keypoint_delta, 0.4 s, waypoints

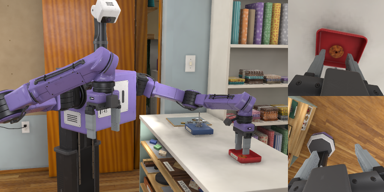R -120 274 952, 0 100 0, -61 0 -80, 94. L 437 465 1347, 0 100 0, 22 0 -98, 54. Base. Camera 506, 0 17 99, 100 -1 0

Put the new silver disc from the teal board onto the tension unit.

R500500500 L490420566499500499499499499 B500500501
